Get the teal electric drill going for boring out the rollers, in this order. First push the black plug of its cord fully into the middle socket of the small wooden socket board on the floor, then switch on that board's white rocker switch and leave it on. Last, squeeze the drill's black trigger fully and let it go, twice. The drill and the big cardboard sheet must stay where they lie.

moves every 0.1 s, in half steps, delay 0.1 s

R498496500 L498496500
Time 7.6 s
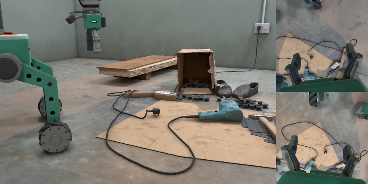C514 R459522492500600500465500594116e447394451 L444518566500600500465500594116e410386570

B500501498
B501503494
B502506487
B503509480
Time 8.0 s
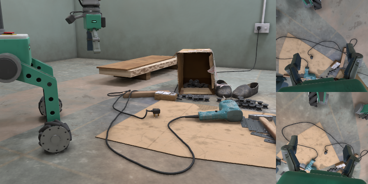C514 R459522491500600500466500594116e447394451 L445518566500600500466500594116e411386571

B503512473
B504515466
R498496500 B505518459
B507521453
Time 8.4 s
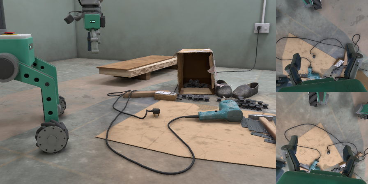C514 R459522488500600500474500597116e444394449 L451518564500600500474500597116e417386571

B508523448
B508525443
B509527438
B510530432
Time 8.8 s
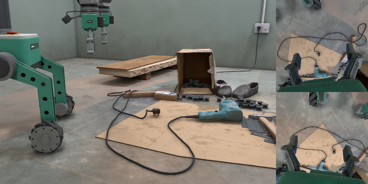C514 R458522483500600500489500599116e438394447 L462518559500600500489500599116e429386572

B511532428
B511533424
B512534421
B513536419
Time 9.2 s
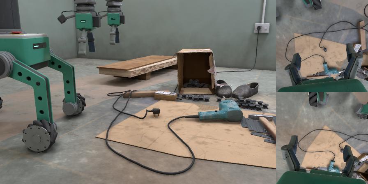C514 R456522476500600500511500599116e429394445 L476518549500600500510500599116e445386569

B513537415
B513538414
B514538413
B514539412
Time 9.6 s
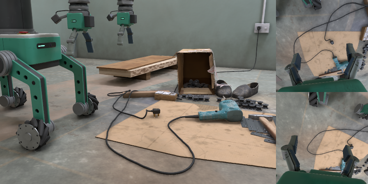C514 R452522470500600500532500595116e418394446 L487518537500600500531500595116e464386562

B514538411
B514538411
B514538413
B513538414
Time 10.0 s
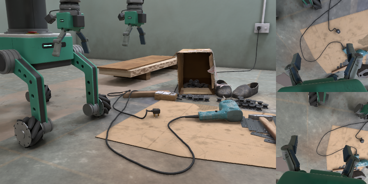C514 R445522463500600500557500582116e407394449 L498518517500600500557500582116e481386550

B513537416
B513536418
B512535421
B511533425
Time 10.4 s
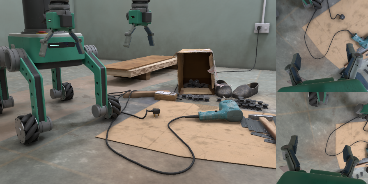C514 R439522459500600500575500566116e397394455 L503518499500600500575500566116e494386534

B511531428
B510529432
B509527437
B508525443
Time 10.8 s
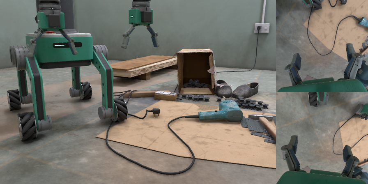C514 R432522457500600500587500549116e390394461 L503518483500600500587500549116e501386519

B508523448
B507521454
B506519461
B505515467
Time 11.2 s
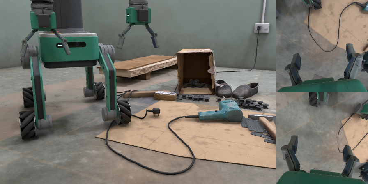C514 R427522456500600500593500536116e386394467 L501518472500600500593500536116e505386507

B503511474
B502507480
B501505487
hold
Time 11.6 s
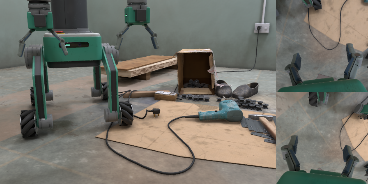C514 R424522456500600500596500529116e385394470 L500518466500600500596500529116e506386501

hold
hold
L504500517500492500460
L511502535500482500460
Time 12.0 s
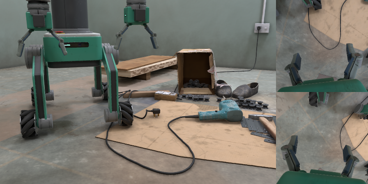C514 R424522457500600500596500529116e384394471 L499518466500600500596500529116e506386500

L515506561500472500460
L522508578500462500500
L526510596500454500460
L530510599500450500478
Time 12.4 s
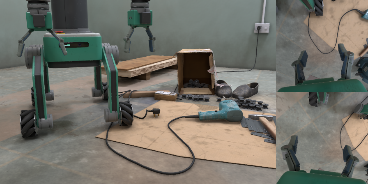C514 R424522456500600500596500529116e384394471 L502519477500600500589500546087e506383498

L529512603500450500500
L528512604500450500500
L531512603500450500500
L531512601500450500500
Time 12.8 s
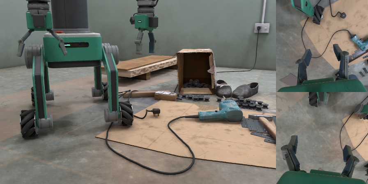C514 R424522457500600500596500529116e385394471 L509522501500600500563500578065e505383498

L529514603500450500500
L529512603500450500500
L529512601500450500500e544528532
L529512601500450500500
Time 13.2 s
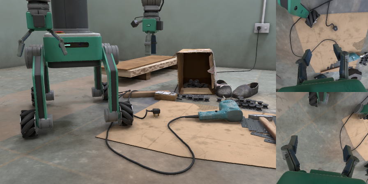C514 R424522457500600500596500529116e385394471 L515525522500600500531500595065e511388502

L526512596500452500500
L526510588500456500500
L520508570500466500500
L514504546500476500500
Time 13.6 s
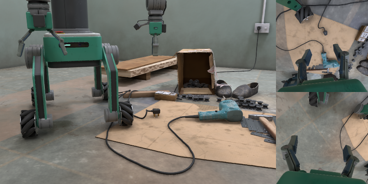C514 R424522457500600500596500529116e384394471 L521528541500600500498500600065e522394511

L507502522
L502500509
hold
hold
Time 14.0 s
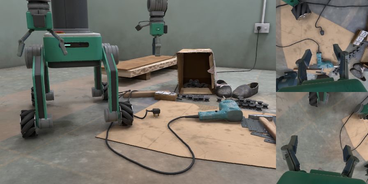C514 R424522457500600500596500529116e384394471 L522529545500600500490500600065e527395515

hold
hold
L500496500
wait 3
R500500502 L500500500
R500506502e500510502 L500506500e498508500
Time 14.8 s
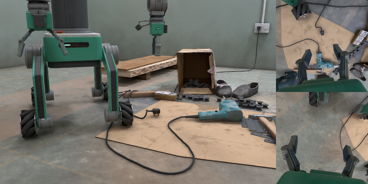C514 R424522457500600500596500529116e384394471 L522528545500600500491500600065e527395515

R500516502e500520502 L498516502e498518500
R500528502e500530500 L498528502e498530500
R500536500e500540500 L500536500e500538500
R500544500e501548504 L500544500e500546502
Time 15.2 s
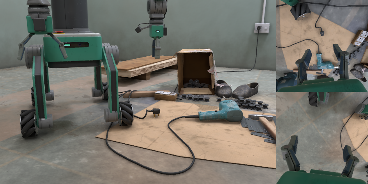C514 R424526457500600500596500529116e385398471 L522532545500600500491500600065e526399515

R500552500e501556515 L500552500e498552508
R500550502e501556513 L500552502e499550506
R500542500e499548504 L500544500e500546502
R498538500e500542500 L500540500e500542498
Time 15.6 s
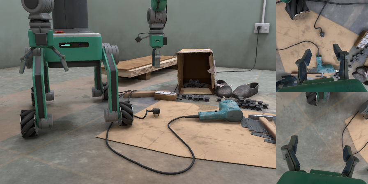C514 R424536457500600500596500529116e385409473 L522543545500600500491500600065e526409516

R498540500e502544502 L500540500e500542500
R500540502e500542500 L500538502e500542500
R500540500e500544500 L500540502e500542500
R500538500e498542498 L500540500e500542498
